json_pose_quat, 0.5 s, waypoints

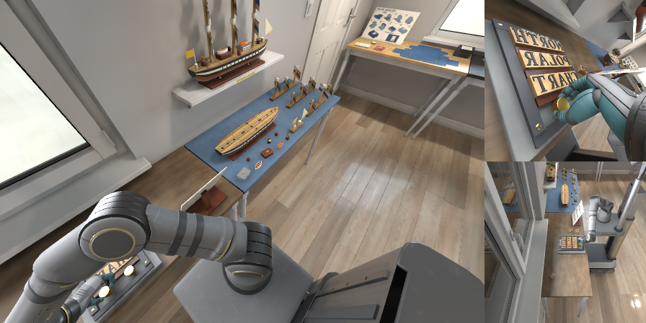R 327 323 48, 1 1 -100, 48 -88 0, 21, tips 12 21 104, 20 54 105, 5 55 105. Base. Head -48 50. Camera -10 102 696, 43 -49 -76, -75 -67 0
{"arm": {"position": [0.327, 0.323, 0.048], "rotation": [0.002, -0.969, -0.246, -0.005], "gripper": 0.021, "thumb": [0.012, 0.021, 0.104], "index": [0.020, 0.054, 0.105], "middle": [0.005, 0.055, 0.105]}, "base": [0.000, 0.000, 0.000], "head": [-0.843, 0.865]}

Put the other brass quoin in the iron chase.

{"arm": {"position": [0.326, 0.323, 0.047], "rotation": [0.002, -0.942, 0.335, -0.005], "gripper": 0.006, "thumb": [0.014, 0.035, 0.100], "index": [0.019, 0.047, 0.103], "middle": [0.005, 0.049, 0.103]}, "head": [-0.842, 0.864]}
